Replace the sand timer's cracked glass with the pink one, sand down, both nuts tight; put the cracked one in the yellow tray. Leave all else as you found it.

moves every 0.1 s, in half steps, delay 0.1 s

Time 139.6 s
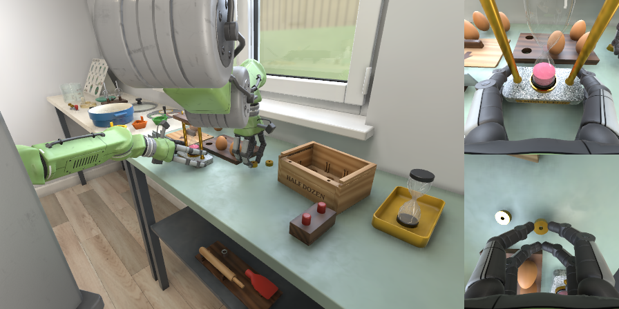C526 R508588424500600500434500425019t519482646i518517646m482507643r482493643e492523349 L459592446566542562569500427102t518563649i518445651m482428646r482579644e388543339

R500396498500442498500t500511496i500484494m500495498r500505498 Lt500496501i500518501
R498390498498438500500t500512496m500494498r500506498
R498390498498438500500t500511496i500485495m500496498r500504498 Lm500523505r500467509
R496398499498440500500t500510497i500486496m500497499r500503499
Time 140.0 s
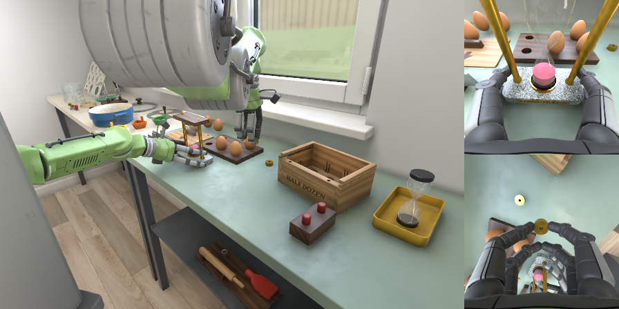C526 R508568424500600501468501405019t519482646i518517646m482506643r482494643e492515349 L459592446566542562569500427102t518563649i518445651m482428646r482579644e388543339

R488416502500436500500t500509497i500488496m500498499r500501499
R476438504500432500500t500508498i500489496m500499500e496464513 Li500517501
R459464507498422500500t500506498i500490497m500501501r500499501e490484514 Lt500497500m500522505
R443482512498410500500i500491497m500502501r500498501e485494517
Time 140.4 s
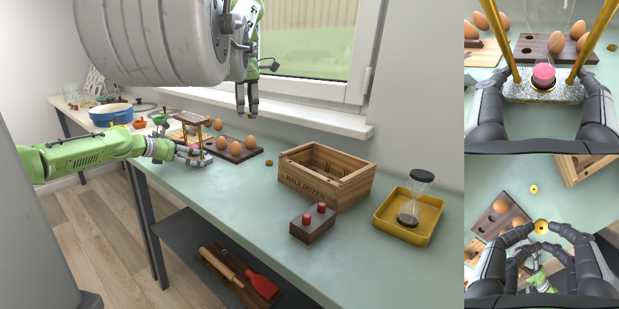C526 R506550425500600501514501401019t519482647i518518647m482506643r482493643e492505350 L459592446566542562569500427102t518563649i518445651m482428646r482579644e388543339

R432494516500400500500t500505498i500493498m500503501r500497501e480494514
R428498517500396500500t500504498i500495498m500504501r500496501e480496514 Li500516501r500468508
R426498517500396500500t500503499m500504502e478496516 Lt500498500i500515501m500520505r500469508
R428498517500396500500t500504499i500493498m500502501r500499501 Li500514501r500470508
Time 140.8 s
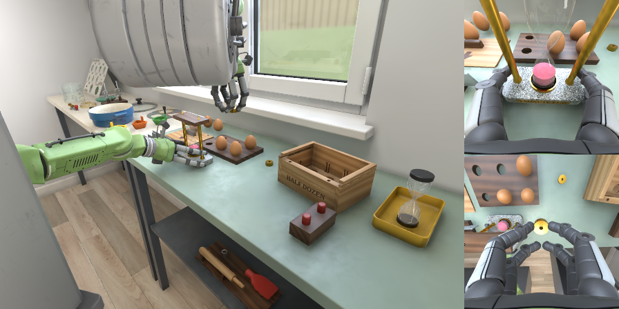C526 R493548428500600500575500433020t519482647i518518647m482509644r482490644e488503353 L459592446566542562569500427102t518563649i518445651m482428646r482579643e388543339

R430498517500398502500t500508497i500488496m500496498r500504498 Lt500499500m500519505
R433498514500404502500t500510497i500487496m500493497r500507498 Li500513501m500518505r500471509
R445498512502420502500r500505498 Lt500500501i500512501m500517505r500472509
R457498508502438502500t500509497i500489496m500498499 Li500511501r500473508
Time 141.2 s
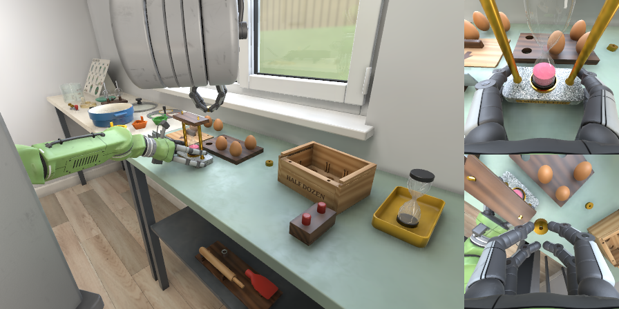C526 R478548432500600499600500501019t519482647i518517646m482508643r482492644e484500357 L459592446566542562569500427103t518564648i518445651m482427646r482579643e388543339

R472504503500456500500t500507498i500490497m500500501r500500501 Lm500516504
R484510503500472500500t500505498i500492497m500503501r500497501 Lt500497500i500515501m500520505r500469508
R494516499500486502500t500504498i500494498m500504501r500496501 Lt500494501i500519501m500524506r500465509
R500516498t500503499i500495498m500504501r500496501 Lt500493501i500521501m500526506r500464509
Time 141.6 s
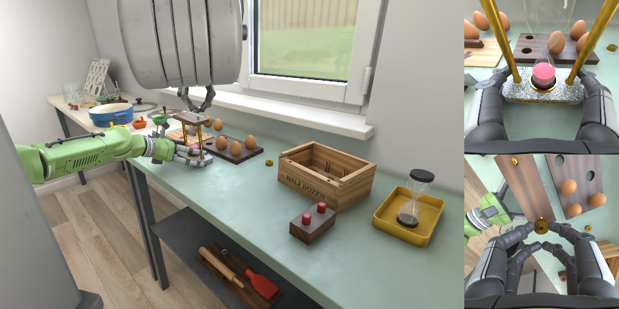C526 R471549434501600500593500536020t519482647i518518647m482508644r482492644e481499359 L459592446566542562569500427103t518564649i518445651m482427646r482579644e388543339

R502510498m500503501r500496501 Lt500495501i500520501r500465509
Rt500506498i500491497m500498500r500502500 Lt500496501m500525506r500466509
Rt500509497i500488496m500494498r500506498 Lt500497501i500519501m500524506r500467509
Ri500487496 Li500518501m500523505r500468508
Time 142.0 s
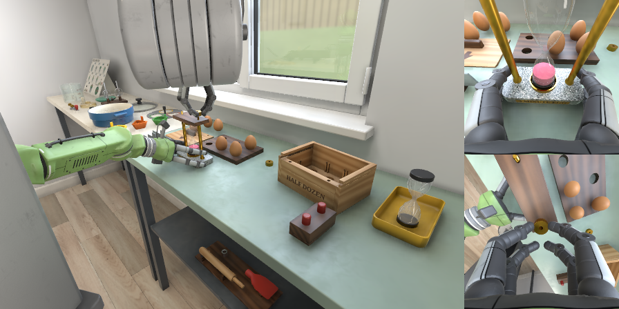C526 R471552434500600500593500538020t519481647i518518646m482511645r482488645e481501359 L459592446566542562569500427102t518563649i518445651m482427646r482579644e388543339

Ri500489496 Lt500497500i500517501m500522505
Rt500507498i500491497m500501500r500499500 Lr500469508
Rt500505498i500494498m500503501r500497501
R500500500t500504499m500504502r500496502 Li500516501
R500502502i500495499 Lt500499500i500515501m500519505r500471508
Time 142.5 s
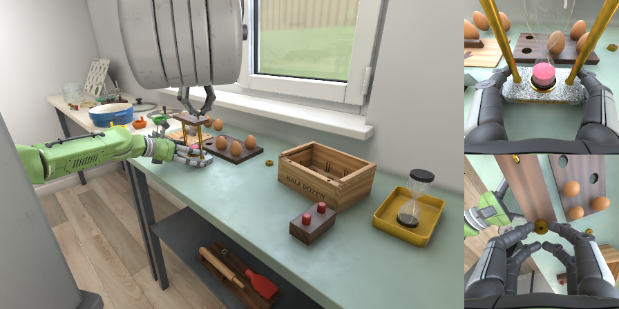C526 R471552434500600500593500538020t519482647i518518646m482508644r482491644e481501358 L459592446566542562569500427102t518563649i518445651m482427646r482579644e388543339

R500504502 Li500513501m500518505r500472508
R500506500r500499500 Lt500500501i500512501r500473508
R500508498t500503499i500495498m500502500r500498500 Lm500517505r500474508
R500508498 Li500511501
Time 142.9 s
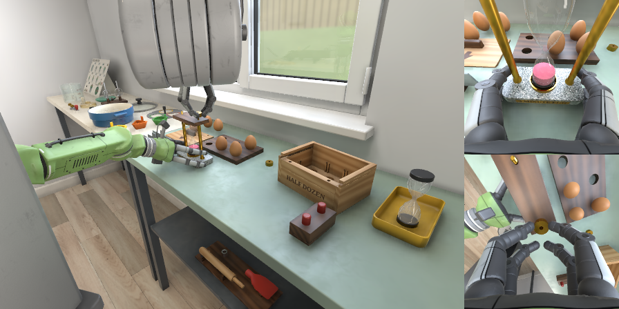C526 R471553435500600500593500538020t519482647i518518647m482511645r482489645e481501359 L459592446566542562569500427103t518564649i518445651m482427646r482579644e388543339

R500508498i500496499m500503501r500498501 Lt500496500i500516501m500522505r500470508
R500506498i500495499m500501500r500499500 Lt500493501i500521501m500527506r500465509
Rt500506498i500492497m500497499r500503499 Lt500493501i500523501m500528506r500464509
Lt500495501i500521501m500527506r500465509
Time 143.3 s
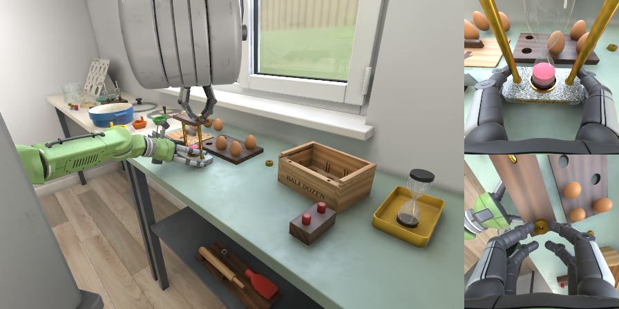C526 R471555435500600500593500538021t519482647i518518647m482513646r482487646e481502359 L459592446566542562569500427102t518563649i518445651m482427646r482579644e388543339

Ri500491497 Lt500496501i500520501m500525506r500467509
Ri500492498 Lt500497501i500519501m500524506r500468509
Li500518501
Rt500505498i500494498m500501500r500499500 Li500517501m500522505r500469508
R499500496502504500500t500504499m500502501r500498501 Lt500497500i500516501
R497498496502528500500t500503499i500495499
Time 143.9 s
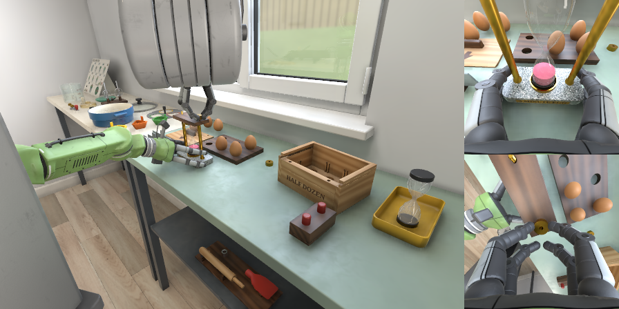C526 R471555435500600500593500537020t519482647i518518647m482510645r482489645e481502359 L459592446566542562569500427102t518563649i518445651m482427646r482579644e388543339

R493498495500558500500t500504499i500494498 Li500517501
R489498496500588500500
R485498497500608500500t500504499i500495499m500501500r500499500 Lt500498500i500515501m500521505r500471508
R484498501500616500500t500503499i500496499 Lt500499500i500514501m500520505r500472508
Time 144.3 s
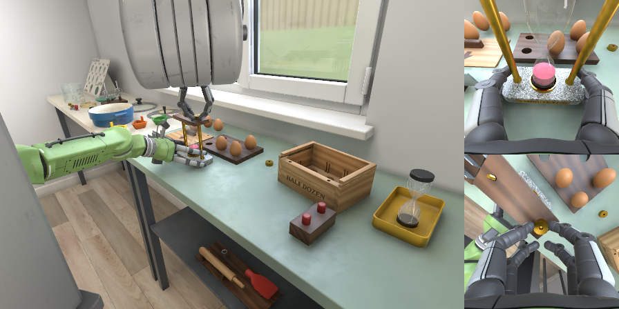C526 R469555435500600500599500490020t519481647i518518647m482511645r482488646e481504359 L459592446566542562569500427102t518563649i518445651m482427646r482579643e388543339

R487498504500616500500m500502500r500498500 Li500513501m500519505r500473508
R487500506500618500500 Lt500500501i500512501m500518505
R490500510500618500500m500501500r500499500 Li500511501m500517505r500474508
R492498512500618500500t500505498i500493497m500498499r500502499
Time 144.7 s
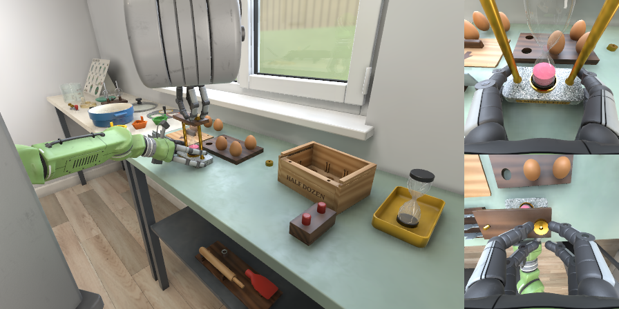C526 R466555436500600500558500418021t519481647i518518647m482513645r482486646e479508361 L459592446566542562569500427103t518564649i518445651m482427646r482579643e388543339

R496498513502618500500t500507498i500490497m500495499r500505499 Lt500496500i500516501m500522505r500470508
R500498512502618500500i500489496m500494498r500506498 Lt500493501i500520501m500526506r500466509
R502498514500618502500t500508497i500488496m500495498r500505498 Lt500493501i500522501m500528506r500464509
R506498513500618502500t500507498i500491497m500498499r500502499 Lt500495501i500521501m500527506r500466509
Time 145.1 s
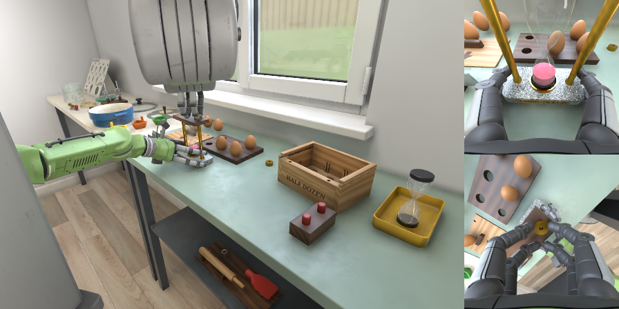C526 R466555439500600500476500403019t519482647i518517647m482508644r482491644e478512365 L459592446566542562569500427102t518563649i518445651m482427646r482579644e388543339

R508498511500618500500t500505498i500493498m500502501r500498501 Lt500496501i500519501m500525506r500467509
R512500508500616500500t500504499i500494499m500504502r500496502 Li500518501m500524506r500468509
R513498506500618500500t500504499i500495499m500504502r500496502 Lt500497500i500517501m500523505r500469508
R515498503500618500500t500503499i500496498m500503501r500496501e505504507 Lm500522505r500470508
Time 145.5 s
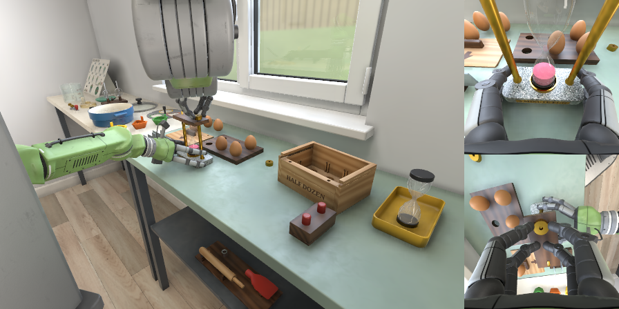C526 R468555442500600500411500455020t519482647i518518647m482510645r482490645e479515369 L458592446566542562569500427102t518563649i518445651m482427646r482579644e388543339

R516500499500618500500m500503501e506500501 Lt500498500i500516501
R517500495500618500500i500496499e506502499 Li500515501m500520505r500472508
R517498493500618500500m500501500e506504497 Lt500499501i500513501m500518505r500473508
R514498489500618500500t500505499i500492498m500497499r500503499e505502495 Lt500500501i500512501m500517505r500474508
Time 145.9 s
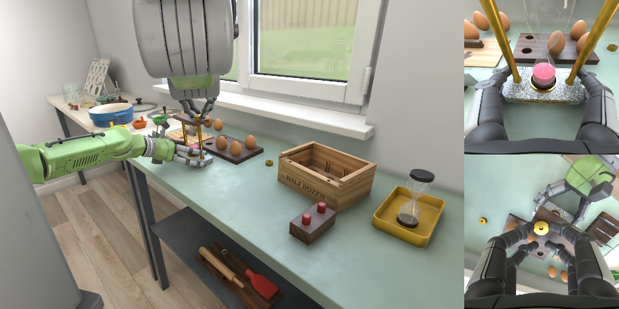C526 R471555442500600500408500538021t518482647i518518647m482513646r482487646e480516369 L459592446566542562569500427102t518563648i518445651m482427646r482579643e388543339

R512498488500618500500t500506498i500490496m500496498r500504498e506496489 Li500511501r500475508e500500502
R509500484500618500500i500491497r500504499e504498487 Lt500497500i500515501m500521505r500472508
R507500482500618500500t500505499i500493498m500499500r500501500e504500487 Lt500494501i500519501m500525506r500468509
R503498483500618500500t500504499i500494498m500501501r500499501e501496486 Lt500493501i500521501m500527506r500466509e500500502
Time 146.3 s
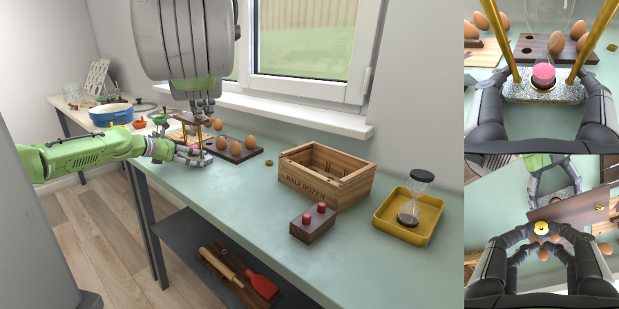C526 R473555440500600500469500595020t518482647i518518647m482510644r482490644e481516367 L459592446566542562569500427103t518563649i518445651m482427646r482579643e388543339

R499498482500614500500m500502501r500498501e500502488 Lt500495501i500520501m500526506r500467509
R497500484500598500500t500503499i500495499m500502501r500497501e498510490 Li500519501m500525506r500468509
R496500489500578500500t500502499i500496499r500498500e499512494 Lt500496501i500518501m500524506
R499498492500544500500t500501500i500498500m500499500r500501500e498506498 Li500517501m500523505r500469508
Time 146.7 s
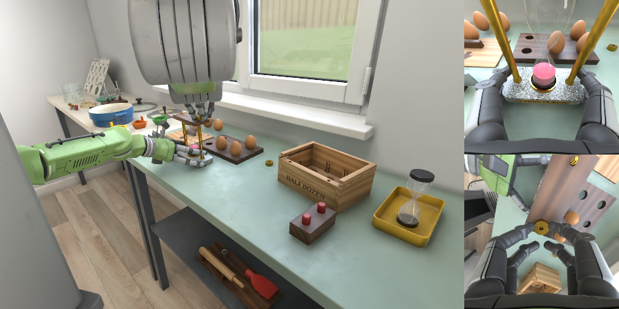C526 R473555437500600500543500590020t518482647i518518647m482511645r482488645e481517364 L459592446566542562569500427102t518563649i518445651m482428646r482579643e388543339

R499498496500516500500t500499500i500501500m500499500e498502500 Lt500497500m500522505r500470508
Rt500499500m500501500r500500499 Li500516501
Rt500498500i500502500m500502500r500498500
Rt500497500i500502500m500503500r500497500 Lt500498501i500515501m500521505r500471508
Rt500495500i500505500m500508500r500492501 Li500513501m500519505r500473508
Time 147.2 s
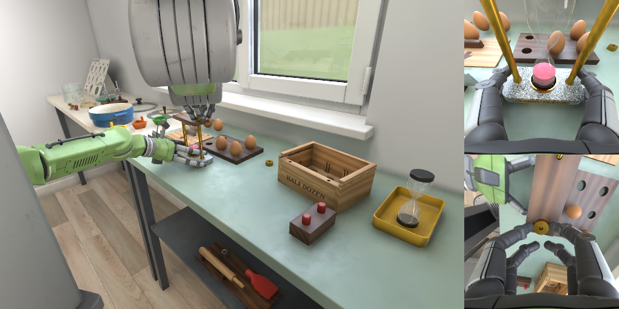C526 R473555436500600500555500584024t518480648i518520647m482512646r482488645e481517364 L459592446566542562569500427102t518563648i518445651m482428646r482579643e388544339

Rt500496499m500510500r500490501 Lt500499501i500512501m500518505
Ri500503499m500509501r500491501 Lt500498500i500514501m500520505r500472508
Rm500506501 Lt500496500i500517501m500522505r500470508
Lt500494501i500518501m500524506r500468509
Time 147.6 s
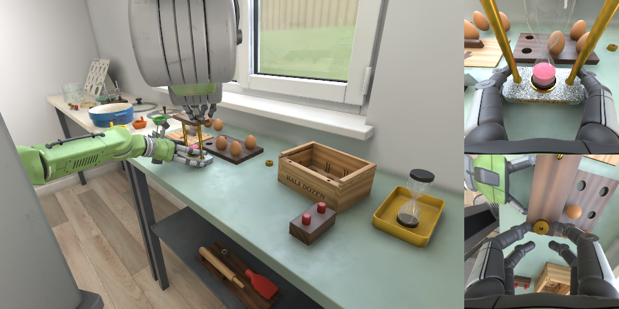C526 R473555436500600500554500584033t518475647i518524647m482521646r482479646e481517364 L459592446566542562569500427103t518564649i518445651m482427646r482579643e388544339

Rr500498500 Lt500495501
R502496498m500501500 Lt500497501i500516501m500522505r500470508
R500490498 Lt500498501r500471508
R500484498500496500500 Li500515501m500521505r500472508
